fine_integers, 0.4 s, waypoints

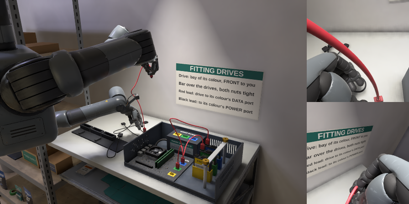R 624 169 377, 27 27 -93, 75 -66 3, 0, tips 14 40 122, 24 55 126, 6 46 121, -13 42 57. L 593 250 78, 18 -39 -90, -60 -77 21, 26, tips 17 -25 123, 25 -68 125, 6 -68 124, -13 -40 67. Base. Camera 9 -790 636, 51 79 -34, 83 -55 -3
62357,16927,37653,-26895,-12322,-5462,0,1441,4026,12233,2417,5520,12627,560,4618,12071,-1349,4218,5694,59302,25011,7755,26533,-8529,4258,2612,1687,-2542,12320,2542,-6792,12462,560,-6815,12431,-1310,-4022,6688,0,0,0

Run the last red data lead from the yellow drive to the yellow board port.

62412,16957,37573,-26892,-12323,-5463,22,2274,7977,9842,2218,2522,11121,560,3418,11268,-1332,4182,5710,59798,21837,7445,27300,-6406,4675,2620,1693,-2506,12314,2534,-6803,12450,560,-6832,12423,-1332,-4074,6652,8,0,6
